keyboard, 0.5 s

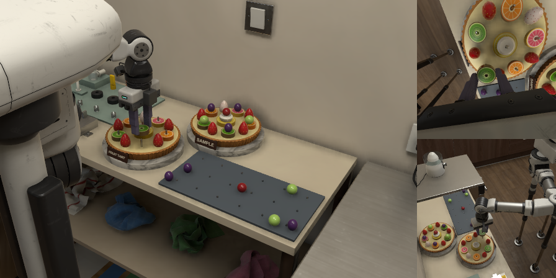R -162 618 1097, 0 100 0, 54 0 84, 40. Base. Camera 729, 1 51 86, 100 -3 0

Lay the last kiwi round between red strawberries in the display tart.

> a2 f30 x12
